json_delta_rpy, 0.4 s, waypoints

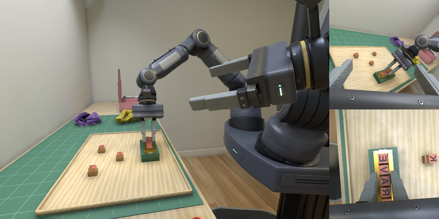R 499 102 65, -9 36 -93, 97 26 1, 22. L 346 338 268, 82 -53 -23, -40 -81 44, 110. Camera 405 641 285, 7 -98 -21, -100 -7 0

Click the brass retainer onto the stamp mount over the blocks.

{"right": {"position": {"x": 0.1, "y": 0.0, "z": -8.4}, "rotation": {"roll": 0.1, "pitch": 0.0, "yaw": 0.0}}, "left": {"position": {"x": 0.1, "y": 0.0, "z": -0.1}, "rotation": {"roll": 0.1, "pitch": -0.1, "yaw": 0.0}}}
